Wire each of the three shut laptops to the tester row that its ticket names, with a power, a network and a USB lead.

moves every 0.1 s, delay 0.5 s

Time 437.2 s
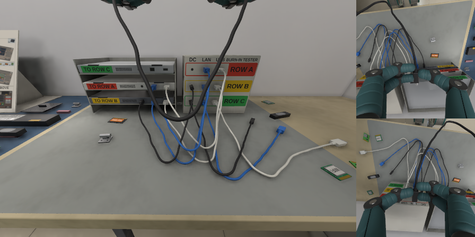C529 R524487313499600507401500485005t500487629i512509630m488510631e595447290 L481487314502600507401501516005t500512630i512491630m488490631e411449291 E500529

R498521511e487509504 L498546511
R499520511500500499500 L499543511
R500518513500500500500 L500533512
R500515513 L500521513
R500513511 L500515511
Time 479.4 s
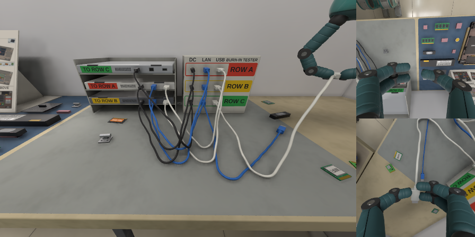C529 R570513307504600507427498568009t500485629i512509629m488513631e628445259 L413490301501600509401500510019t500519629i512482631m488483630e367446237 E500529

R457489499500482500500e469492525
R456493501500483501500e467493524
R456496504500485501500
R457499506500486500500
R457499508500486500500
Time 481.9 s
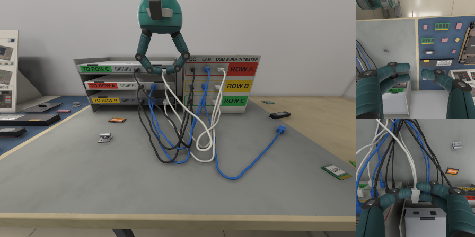C529 R493515331498600509400499492009t500485629i512509629m488513631e563452298 L413490301501600510401500510019t500519629i512482631m488483630e367446237 E500529

R499500511
R499500509500500499500e492498499
hold
hold
R500501500
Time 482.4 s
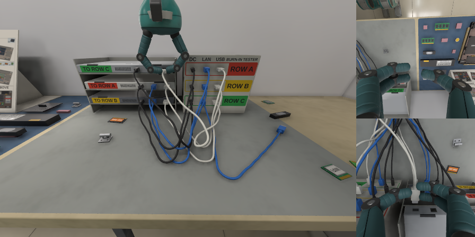C529 R492515334498600507400499492009t500485629i512509629m488513631e561453299 L413490301501600510401500510019t500519629i512482631m488483630e367446237 E500529

hold
hold
R500499500
R500498500499501501500
R500498502
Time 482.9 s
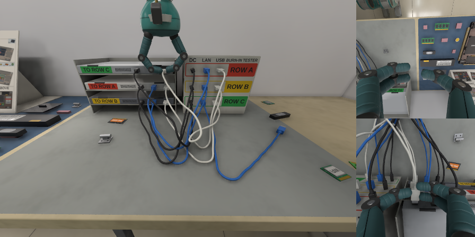C529 R492516338499600507400500492009t500485629i512509629m488513631e558453299 L413491301501600510401500510019t500519629i512482631m488483630e368446237 E500529

R500500504
R500500504
R500499504
R501499505
R501499506
hold
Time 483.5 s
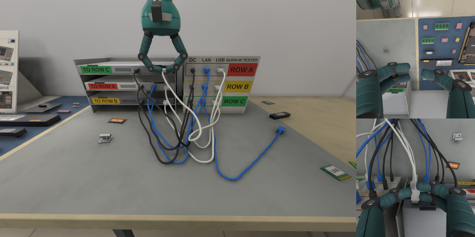C529 R492515338498600506400499492009t500485629i512509629m488513631e558453299 L413490301501600510401500510019t500519629i512482631m488483630e367446237 E500529

hold
R501500505t500514492i500490495m500487493
Rt500519488i500486492m500483490
R501499506t500519487i500485492m500482490
R501499507i500485491
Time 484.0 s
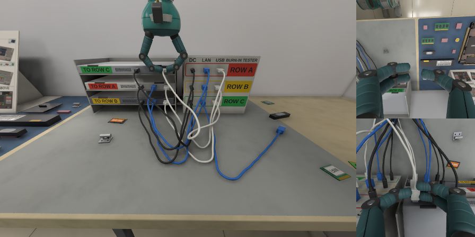C529 R492515340498600505400499492009t500485629i512509629m488513631e557454299 L413490301501600510401500510019t500519629i512482631m488483630e367446237 E500529

R500499508t500520486m500481489
R501499509i500485491
hold
hold
hold
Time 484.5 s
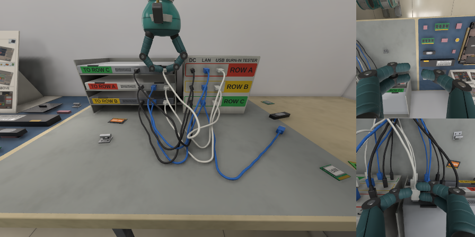C529 R492515340498600505400499492008t500485629i512508629m488513631e557454299 L413490301501600510401500510019t500519629i512482631m488483630e367446237 E500529

R501500509
R501500511
hold
hold
R501499507
R501498508
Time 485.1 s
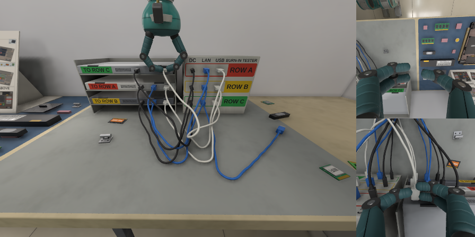C529 R492515341499600505400499492008t500485629i512508629m488513631e557454299 L413490301501600510401500510019t500519629i512482631m488483630e367446237 E500529

hold
R502497509
R502498509
R502500509501500500500
R501501509
hold
R500501509
hold
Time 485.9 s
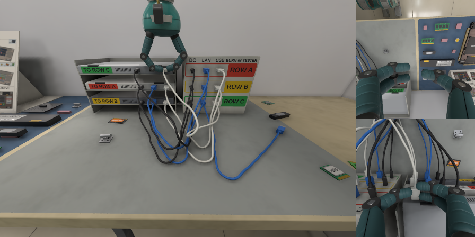C529 R492515341499600505400499492008t500485629i512508630m488513631e556454299 L413490301501600510401500510019t500519629i512482631m488483630e367446237 E500529

R500500509
R500499509
hold
R501499509
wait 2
R501500505t500519487i500486491m500482489
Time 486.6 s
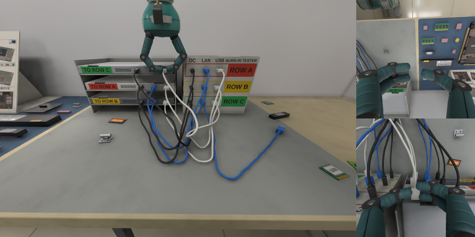C529 R492515342499600505400499492008t500485629i512508630m488513631e556455299 L413490301501600510401500510019t500519629i512482631m488483630e367446238 E500529

R500500502t500510493i500495496m500491494
Rt500499499i500507499m500502498
R500500502t500493501i500512501m500507499
Rt500492501i500513501m500508499
R500499501t500493501i500511502m500507500
R500495499t500498500i500504501m500503501
R500489497i500500501
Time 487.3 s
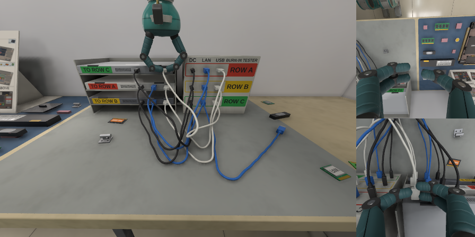C529 R492515341499600506400499492009t500485629i512509630m488513631e556454299 L413490301501600510401500510019t500519629i512482631m488483630e367446237 E500529

R500485495i500498500
R501483492m500499500
R502479484e509483497
R506476475500502500500
R518479473500506500500
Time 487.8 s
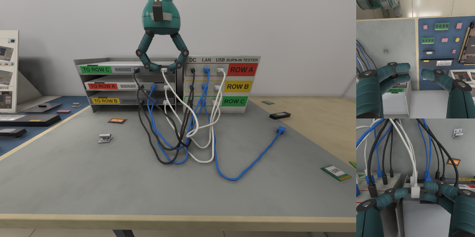C529 R492514341499600506400499492027t500477630i512522631m488521631e556454299 L413491301501600510401500510019t500519629i512482631m488483630e367446237 E500529

R532485475500510500500
R542491479500512500500
R548494481499514500500e547490488
R549495482499515499500
R549495482500515499500
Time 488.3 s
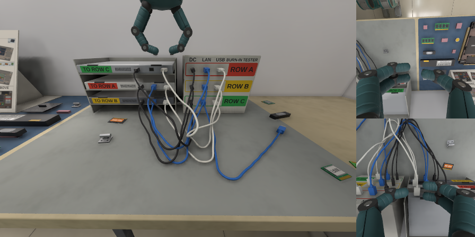C529 R494503333499600507400499494025t500478630i512521631m488520631e561446297 L413490301501600510401500510019t500519629i512482631m488483630e368446237 E500529

R549496481500515499500
R549495482500515500500
R549494482499514500500e542494473
R547495483499514499500e538494471
R537496486500511499500
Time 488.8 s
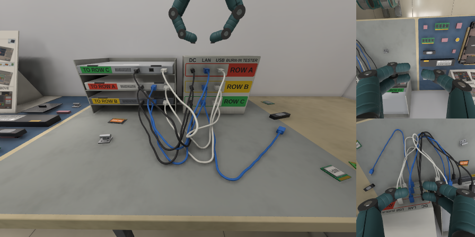C529 R517499322501600507402499519025t500478630i512521631m488520631e585441292 L413491301501600510401500510019t500519629i512482631m488483630e367446237 E500529

R525498490500508499500
R513498495
hold
R500500500
hold
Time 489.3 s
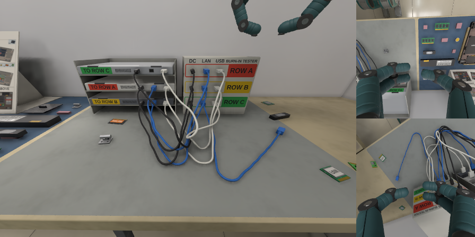C529 R543497312503600507410499544025t500478630i512520631m488520631e608439278 L413491301501600510401500510019t500519629i512482631m488483630e367446237 E500529

hold
Rt500494506i500506506m500506506
Rt500480514i500522515m500522515
Rt500460517i500541517m500541517
Rt500457510i500546509m500546509
Rt500469503
Rt500481498i500517498m500517498
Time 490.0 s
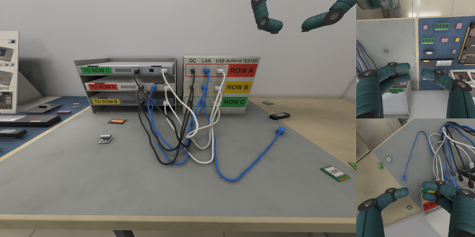C529 R548496310504600507412500548025t500478630i512520631m488520631e613439273 L413491301501600510401500510019t500519629i512482631m488483630e367446237 E500529

hold
hold
R511517503500503501500t500504500i500496500m500496500
R522535505501506501500t500512500i500488500m500488500
R527543506501507501500t500512500
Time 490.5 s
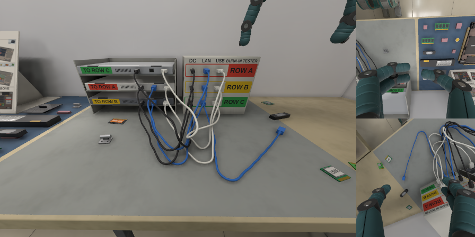C529 R548496310504600507412500548117t500434647i512568648m488568648e613439273 L413491301501600510401500510019t500519629i512482631m488483630e367446237 E500529

R526541506502506501500t500510499i500490499m500490499
R526542506502506501500t500507499i500490499m500490499
R525541506501506501500t500506500i500489500m500489500e513512490
R524542505501505501500t500505500i500488500m500488500
R521540505501504500500t500506500i500487500m500488500
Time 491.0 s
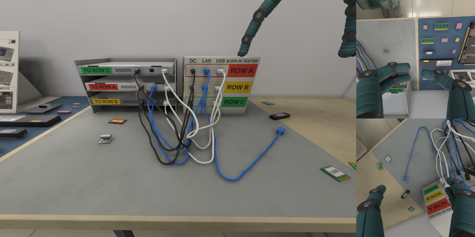C529 R552503312503600507415499552122t500430646i512569647m488569647e617442272 L413491301501600510401500510019t500519629i512482631m488483630e368446237 E500529

R516532504501503500500t500507500i500488500m500488500
R509523502t500508500i500488500m500488500
R504512501t500509500i500488500m500488500
Rt500509500i500488500m500488500
R500500500t500509500i500488500m500488500
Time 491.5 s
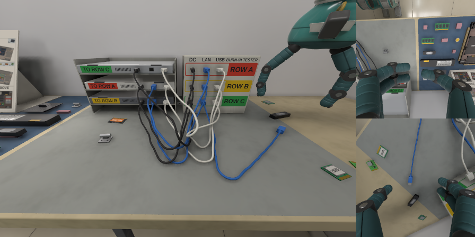C529 R566525315502600509421496561092t500443646i512552647m488552647e624450267 L413490301501600509401500510019t500519629i512482631m488483630e367446237 E500529

Rt500509500i500488500m500488500
Rt500511500i500495500m500495500
Rt500512500i500495500m500495500
Rt500512500i500497500m500497500
Rt500502500i500499500m500499500
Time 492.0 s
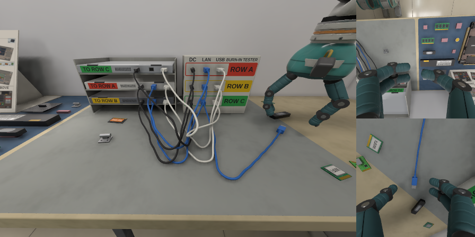C529 R571536316502599510422495563063t500454646i512534647m488534647e625454266 L413490301501600510401500510019t500519629i512482631m488483630e367446237 E500529

Rt500508498i500492498m500491498
Rt500506500i500497500m500496500
Rt500505500m500497500
Rt500504501i500500501
Rt500507498i500495499m500495499
